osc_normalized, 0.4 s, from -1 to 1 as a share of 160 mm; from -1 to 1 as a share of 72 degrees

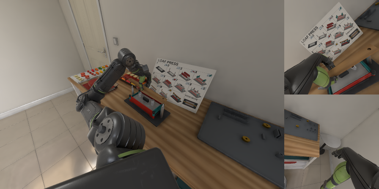R 279 -286 366, 0 0 -100, 100 0 0, 96, tips 15 -12 123, 21 106 124, 4 106 125, -13 107 122, -28 104 102. L 226 546 179, 0 1 -100, -91 -42 0, 23, tips 15 -27 125, 23 -65 126, 6 -65 125, -10 -43 56, -22 -42 51. Base. Head 71 37. Camera 48 83 499, 26 75 -60, 94 -33 0

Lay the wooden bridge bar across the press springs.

[-0.001, -0.001, 0.000, 0.000, 0.000, 0.000, -1.00, 0.000, 0.000, 0.000, 0.000, 0.000, 0.000, 0.000, 0.000, 0.000, 0.000, 0.000, 0.000, 0.000, 0.000, 0.000, -0.008, -0.024, -0.146, 0.000, 0.000, 0.000, 0.83, 0.000, 0.000, 0.000, 0.000, 0.000, 0.000, 0.000, 0.000, 0.000, 0.000, 0.000, 0.000, 0.000, 0.000, 0.000, 0.000, 0.000, 0.000, 0.000, 0.000]
